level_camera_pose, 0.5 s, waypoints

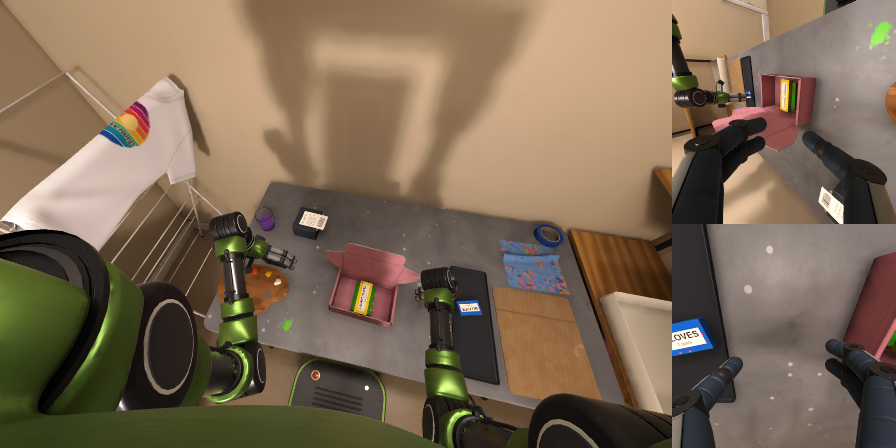R 357 922 291, -3 99 12, -100 -4 6, 90, tips 0 -54 145, 12 53 146, -12 53 146. L -160 764 350, 75 64 -16, -60 76 24, 39, tips 0 29 145, 12 -27 146, -12 -28 146. Base. Camera 1785, 0 83 55, 100 0 0
R589730323497599512400496506090t500500500i500500500m500500500 L460691337575564484440576524039t500500500i500500500m500500500 B500500500

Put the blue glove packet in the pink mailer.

R633736320499600500400499492091 Lt500501501
